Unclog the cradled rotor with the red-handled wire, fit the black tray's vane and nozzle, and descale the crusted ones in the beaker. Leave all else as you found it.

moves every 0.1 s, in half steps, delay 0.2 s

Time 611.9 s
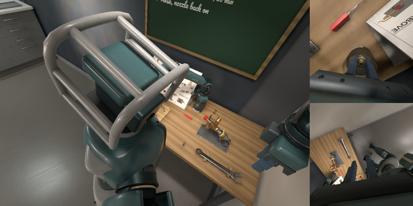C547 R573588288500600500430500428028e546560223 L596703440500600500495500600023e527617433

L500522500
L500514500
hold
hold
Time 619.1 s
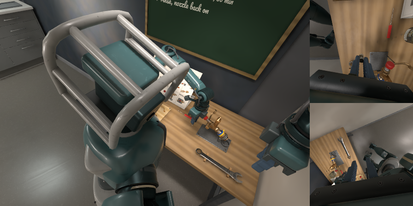C547 R573588288500600500430500428028e547560223 L570670381500600499575501566012e523598436

L548502600501450498500
L548510600500450500500e491502504
L548512600502450501500e500504500
L549512599503450499500e508510497
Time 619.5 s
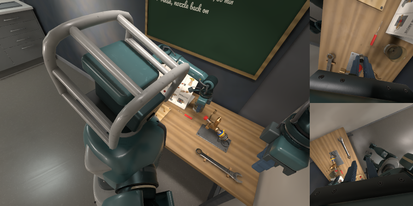C547 R573588288500600500430500428028e546560223 L580668403500600499545501590012e516600440

L549516599503452499500e514512494
L549518599501456498500e523514489
L544522594501468498500e527516487
L539526582501480498500
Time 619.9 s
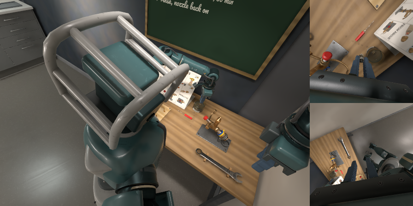C547 R573588288500600500430500428028e546561223 L592672428500600499505501600012e519602438

L528532555
L514534525502498501500
L505522507
hold
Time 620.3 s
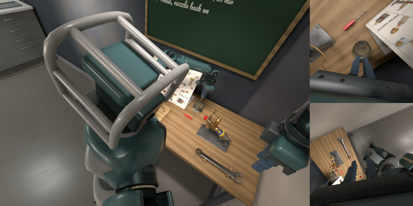C547 R573588288500600500430500428028e546560223 L597677440500600499495501600012e524606436

hold
hold
hold
hold
